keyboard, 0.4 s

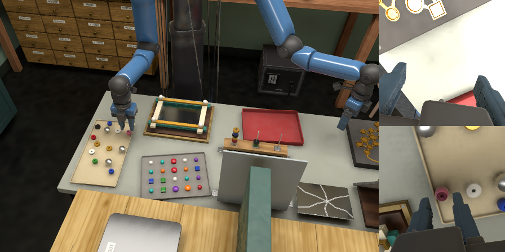R -255 1025 950, 0 100 0, -99 0 16, 30. L 627 941 911, 0 100 0, -71 0 -71, 94. Base. Camera 1078, 0 73 68, 100 0 0

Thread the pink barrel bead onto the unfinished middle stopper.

R> f6 w1
